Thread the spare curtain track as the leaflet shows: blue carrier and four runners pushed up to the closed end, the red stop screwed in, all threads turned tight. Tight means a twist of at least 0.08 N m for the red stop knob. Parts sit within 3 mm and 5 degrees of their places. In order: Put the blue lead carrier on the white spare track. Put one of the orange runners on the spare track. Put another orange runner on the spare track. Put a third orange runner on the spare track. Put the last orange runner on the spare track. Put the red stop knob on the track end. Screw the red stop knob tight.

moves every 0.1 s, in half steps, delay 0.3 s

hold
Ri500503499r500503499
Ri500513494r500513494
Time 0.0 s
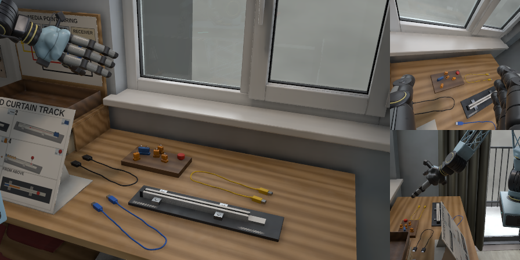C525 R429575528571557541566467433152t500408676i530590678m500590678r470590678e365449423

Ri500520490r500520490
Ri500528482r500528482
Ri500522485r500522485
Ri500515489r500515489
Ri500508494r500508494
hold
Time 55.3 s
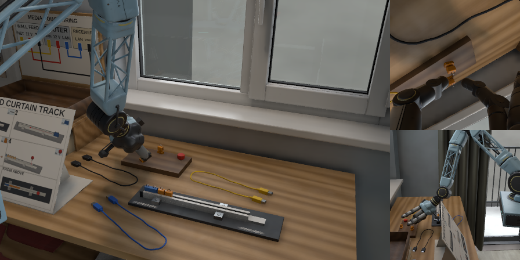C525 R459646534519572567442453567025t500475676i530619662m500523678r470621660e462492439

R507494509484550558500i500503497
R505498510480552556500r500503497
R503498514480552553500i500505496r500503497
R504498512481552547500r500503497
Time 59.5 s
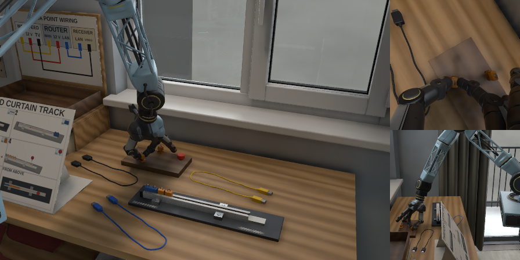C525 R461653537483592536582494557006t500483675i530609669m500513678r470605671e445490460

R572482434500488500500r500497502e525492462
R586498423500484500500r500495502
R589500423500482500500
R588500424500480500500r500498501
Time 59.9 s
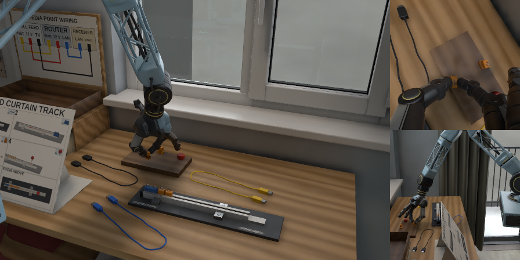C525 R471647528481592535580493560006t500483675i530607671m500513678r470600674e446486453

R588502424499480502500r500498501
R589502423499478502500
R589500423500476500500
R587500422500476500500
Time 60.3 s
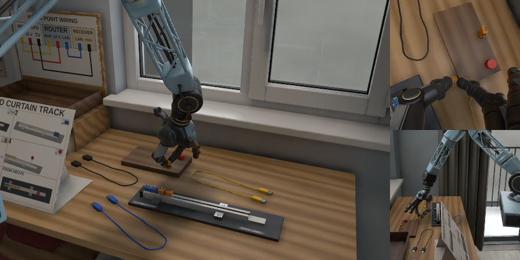C525 R487647514477592533571493570006t500483675i530607671m500513678r470597676e454488446

R586500423500478500500e537528473
R588500424498478499500e536532475
R587500426498478499500e538534472
R588500424500480500500e542538469
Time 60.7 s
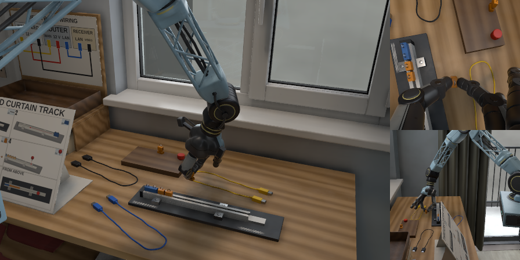C525 R506647497471592528558493581006t500483675i530607671m500513678r470595676e464493437

R586502423500482500500
R586502423498484499500
R588500424498486499500
R583504428500490500500
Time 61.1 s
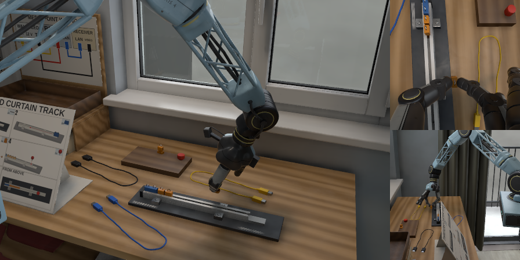C525 R527647479467592523543493590006t500483675i530607671m500513678r470595676e474502429

R575510433
R557518448
R537524466
R516520484498500499500
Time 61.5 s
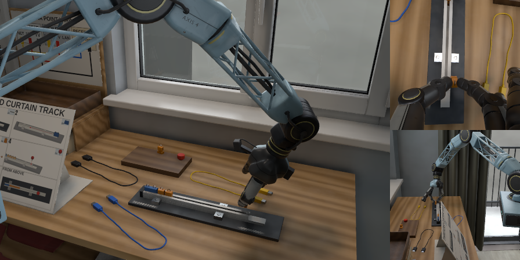C525 R545648463465592520536493593006t500483675i530607671m500513678r470595676e482512422

hold
hold
hold
R495504501
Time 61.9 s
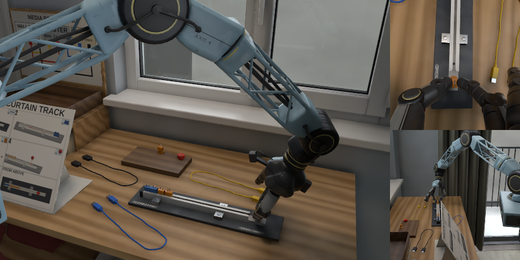C525 R550652458465592520536494593006t500483675i530607671m500513678r470595676e485517420

R490508501503502499500
R488506504
R489502503
R485502505
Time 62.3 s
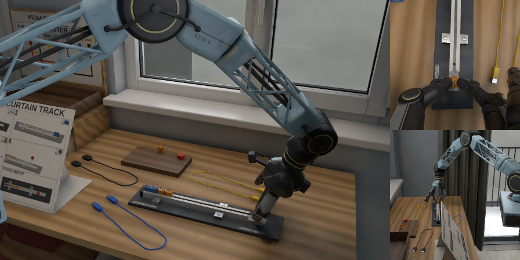C525 R549653459466592520537493593006t500483675i530607671m500513678r470595676e485517420

R481500508
R476500509
R467500513
R452500518
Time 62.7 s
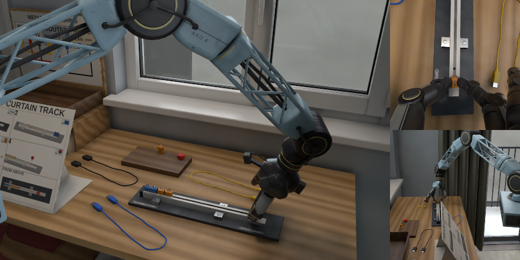C525 R546653460466592521537493593006t500483675i530607671m500513678r470595676e484515420

R439500524
R427498528
R419500530
R416500531
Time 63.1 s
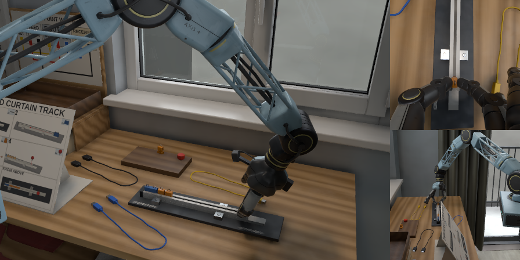C525 R538653463466592521537492593006t500483675i530607671m500513678r470595676e482511421

R416498531e469464521
R416500531501498503500e469466521
R416500531
R416500531
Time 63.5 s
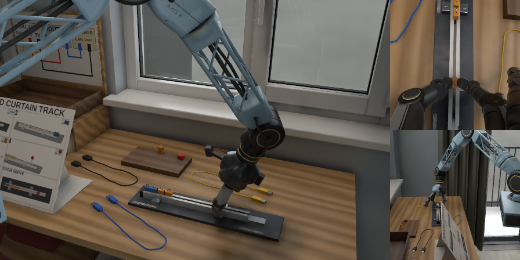C525 R521653469466592521537492592006t500483675i530607671m500513678r470595676e476502424

R419500530
R434498524
R452500518
R470500510
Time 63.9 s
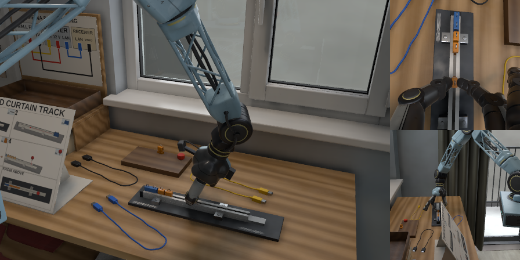C525 R503653476466591521537492593006t500483675i530607671m500513678r470595676e469495428

R484500507
R493500503
hold
R497500501
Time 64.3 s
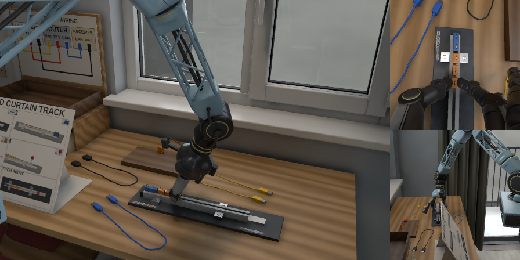C525 R493653479465591521537492593006t500483675i530607671m500513678r470595676e466492430

hold
Rt500508497m500487494
Rt500503499m500495498
R497498501t500499500m500501500
hold
R497498501t500499500
R500496500t500499500m500500499
R501492503t500497500m500502500
R499474509t500492500i500506496m500509500r500510495
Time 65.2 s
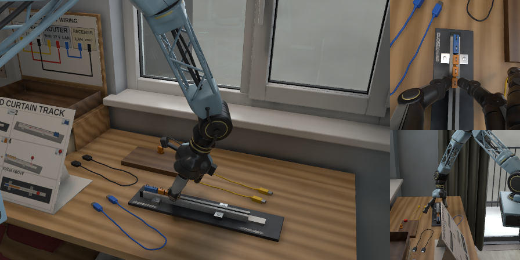C525 R493653479465591521537492593010t500482675i530607671m500515678r470595676e465491430

R495458520498506499500t500491500i500510493m500510500r500517491
R489460542498530499500t500494500m500507500r500519489
R485472563499558497500t500498500i500507495r500516489
R483486567498574496500i500506495r500512491
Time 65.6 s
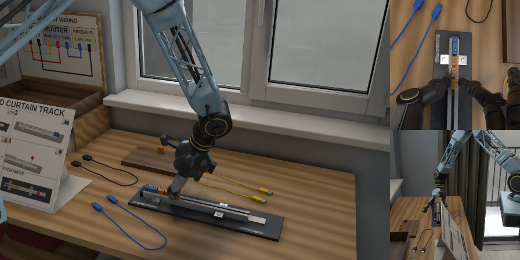C525 R493649480465591521537492593018t500478676i530609670m500519678r470599675e462488430

R483494560498580496500i500505496r500510491
R484498553498582496500i500505496r500507494
R486500550497582498500i500505496
R487500548497578498500i500505495r500503498
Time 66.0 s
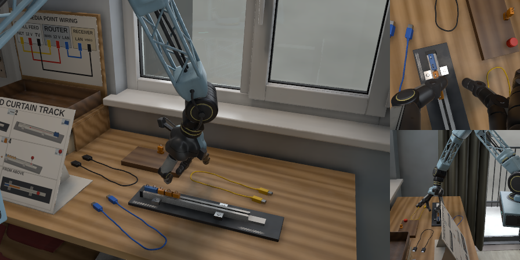C525 R490644493479593531572493569027t500474676i530617664m500524678r470619662e454481434

R488500544497574498500i500504496
R490500536497566498500i500504496
R490500532497556498500
R491500530496550500500e441498563
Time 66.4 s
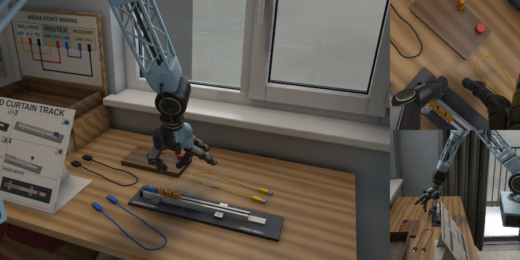C525 R488644504500594535598494517027t500474676i530621660m500524678r470625657e444478442

R492500528496546500500e440502562
R493500526497542501500e440504562
R496500523498540499500i500505496e437508562
R496500523498538499500e431512564
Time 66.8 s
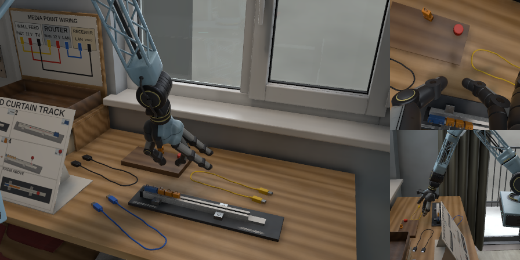C525 R486644510514595529597494475027t500474676i530621660m500524678r470625657e432477455

R494500522497538501500e426516568
R493500524497538501500i500501499e424522568
R494502525496540500500e425526567
R495502523496540500500e424530564
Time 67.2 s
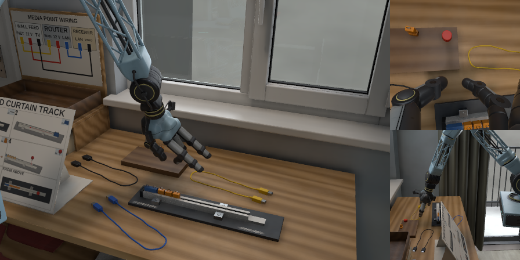C525 R485644515521595523585494448027t500474676i530624657m500524678r470625657e418479468

R494502525497542501500e425534562
R493500526499546502500e421542565
R494502529496548502500e415554568
R493502531496550502500e414564569
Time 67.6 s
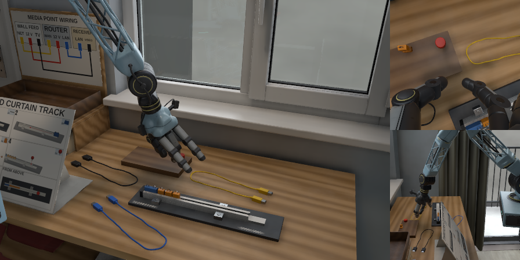C525 R484644520525596514566493425027t500474676i530625657m500524678r470625657e403485480

R493502535498556503500e414574569
R492500540498564503500e420584566
R494502545498568503500
R493502547498568503500
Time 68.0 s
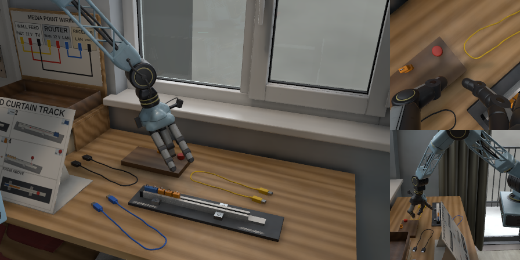C525 R483644525526596504539493408027t500474676i530625657m500524678r470625657e391494491

R492502551501570503500
R491502558501572503500
R491502562501568505500e501580533
R491502562502548504500e507568527
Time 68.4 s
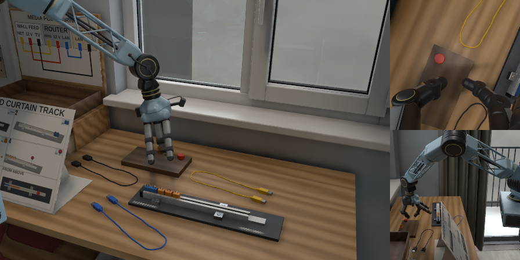C525 R482644534523597491491493401027t500474676i530625657m500524678r470625657e377512503

R491502553501526503500e506548518
R495502532502510501500
hold
hold
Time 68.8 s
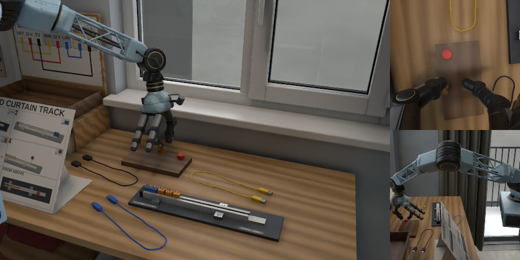C525 R479644548514597482445493417027t500474676i530625657m500524678r470625657e375531511

hold
R490522508500500500500t500502500m500498500
R484544516500502500500t500505500m500495500
R482544515
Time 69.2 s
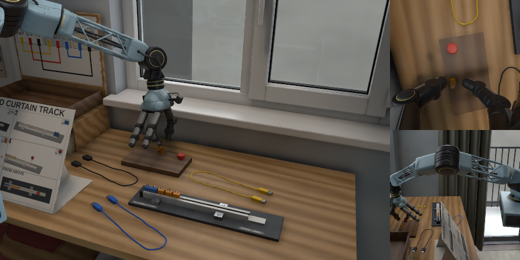C525 R478644551513598482443493418027t500474676i530625657m500524678r470625657e376531511

R488528509t500505500m500495500
Rt500505500m500495500
R499504502t500504500m500495500
Rt500504500m500495500
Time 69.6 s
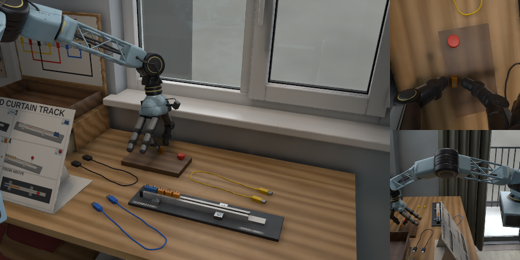C525 R475652553513598482442493419019t500478676i530625657m500520678r470625657e375536513

Rt500504500m500495500
Rt500499500m500499500
Rt500504498i500498502m500493497r500499501
Rt500508497i500494505m500487494r500495504
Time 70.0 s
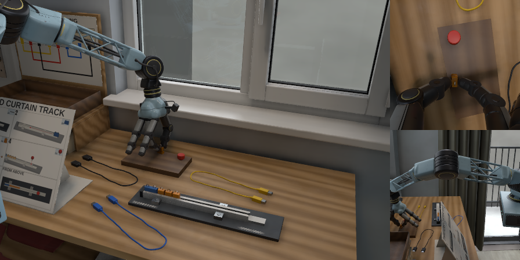C525 R475653554513598482442493419009t500482676i530625657m500515679r470625657e375536513

Rt500511495i500493506m500483492r500491508
R503496495i500492506
R519478481500494500500t500511496i500492506r500492506
R536460463500486500500i500492506m500484493r500492506
R548466443500466500500i500492505r500492506
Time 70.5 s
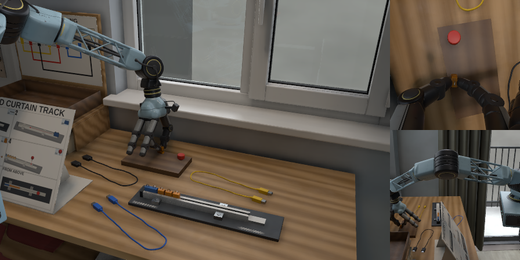C525 R475653553513598482442493418007t500483675i530619662m500513677r470619662e375536513

R555486428500446500500t500510496i500492505r500492505
R553498427500438500500i500492505r500495503e533440476
R548498436500436500500i500492505r500498501
R542498441499436497500i500492505r500496502
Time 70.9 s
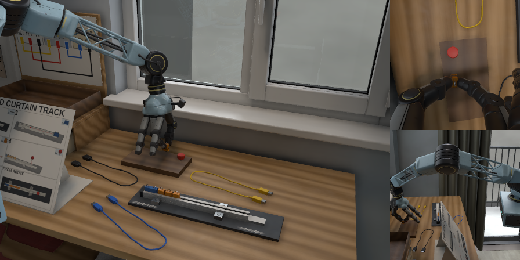C525 R482647546515598484453493412007t500483675i530611667m500513677r470611668e378529511

R540498445499436497500
R537498446500436500500
R538498448500436500500r500496502
R536498452500436500500
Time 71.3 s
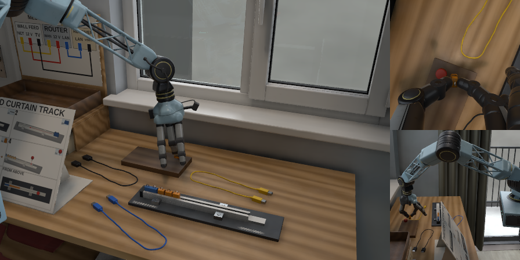C525 R492647533521598493499493400007t500483675i530602673m500513677r470606671e387515504

R532498454500438500500r500496502
R531498456500442500500
R532498459501444498500r500497501
R529498459502444501500
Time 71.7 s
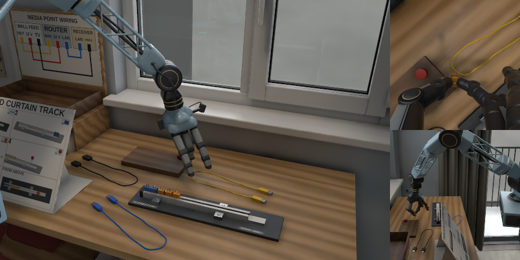C525 R501647521521598504551493414007t500483675i530599675m500513677r470600674e408498490

R529498459502444501500r500497501
R532500459500444500500
R531500460500444500500
R531500460502444501500
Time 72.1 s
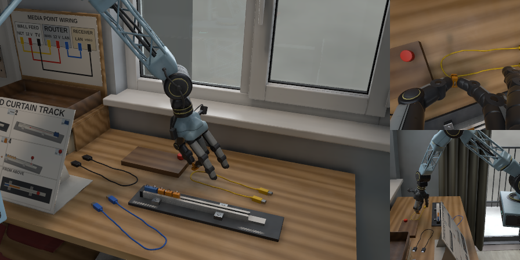C525 R507647512518598513582493443007t500483675i530599675m500513677r470597675e427490474

R533498457502442501500
R535498453499438502500
R538500453499434502500
R541500448502430501500e567514431
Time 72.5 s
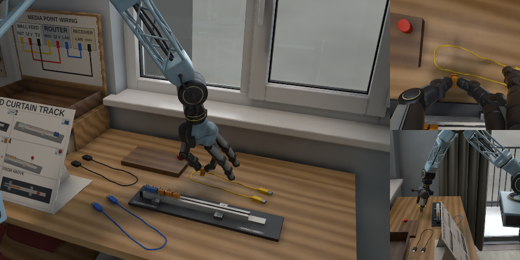C525 R514647504511597519598492482007t500483675i530599675m500513677r470596676e443488458

R547500442502424501500e566518430
R549500438500420500500
R555502433500420500500
R558500427499420502500
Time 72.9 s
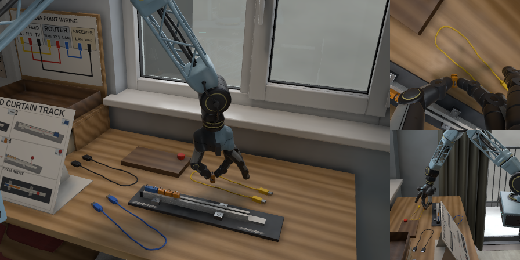C525 R521647495502598522597493525007t500483675i530599675m500513677r470596676e454489448

R564500417499422502500
R569502413500432500500
R568506410500458500500
R559512421500482500500
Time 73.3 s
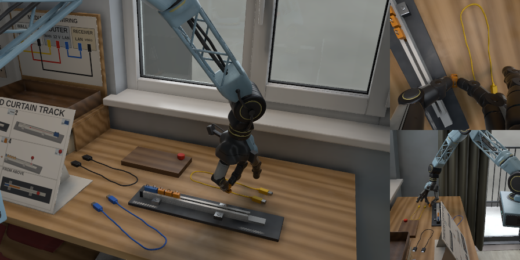C525 R532647481489598519565493575007t500483675i530599675m500513677r470596676e467495434

R542522446
R524526468500500500500
R510516487
R502504497
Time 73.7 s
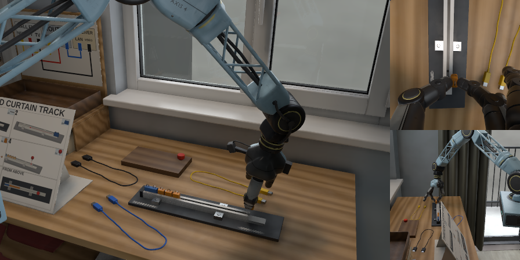C525 R546648462483598514536493593007t500483675i530599675m500513677r470596676e477503422

hold
hold
R496504502
R491508507502500501500
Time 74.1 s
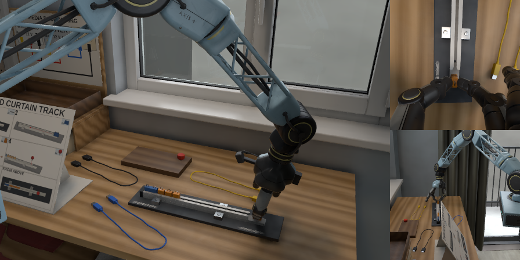C525 R549652458483597514536493593007t500483675i530599675m500513677r470596676e480506420

R489508507
R488504504
R485500505
R481500508
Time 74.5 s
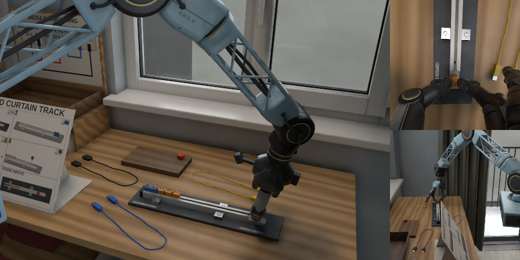C525 R548653459482597515536492593007t500483675i530599675m500513677r470596676e480506420

R478500510
R467500513
R452498518
R440498522
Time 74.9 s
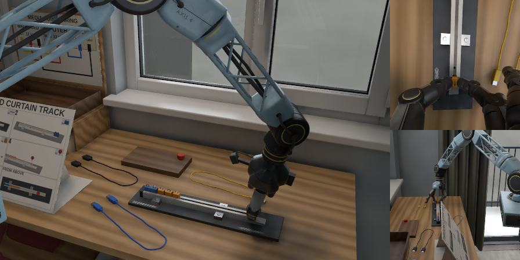C525 R545653460483597515536492593006t500483675i530599675m500513677r470596676e478504421

R424500529
R412500533
R405498534
R405500534
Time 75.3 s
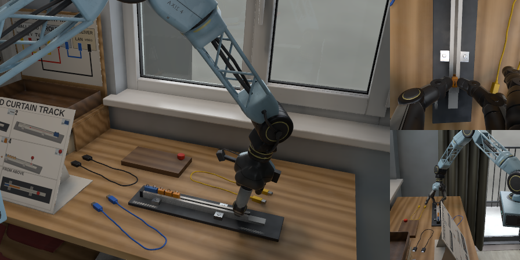C525 R534653464483597515536492593006t500483675i530599675m500513677r470596676e473498423

R407500535e463468527
R409500534
R427498528
R450498517
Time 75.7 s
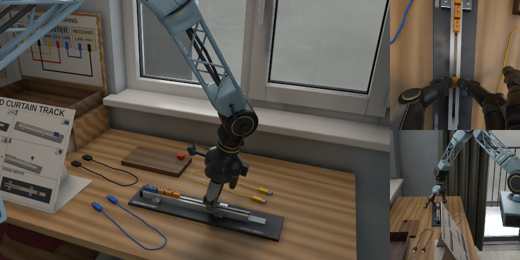C525 R516653471483597515536492593006t500484675i530599675m500513677r470596676e468492426

R472500511
R482500506
hold
hold
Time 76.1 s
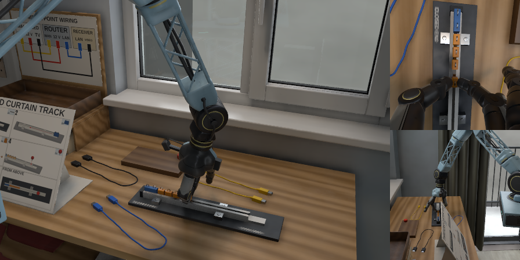C525 R500653476483597515536492593006t500484675i530599675m500513677r470596676e461487431

hold
Rt500505498m500492497
Rt500501500m500499500
R499498502t500499500m500501500
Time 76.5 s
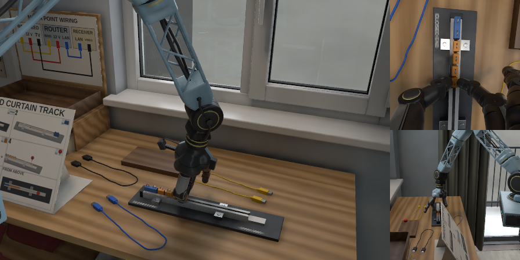C525 R499653477483597515536492593006t500484675i530599675m500513677r470596676e461487431

R499496502t500499500
Rt500499500m500500499
R500492500t500499499m500501499
R499474506t500495500i500502499m500505500r500502499
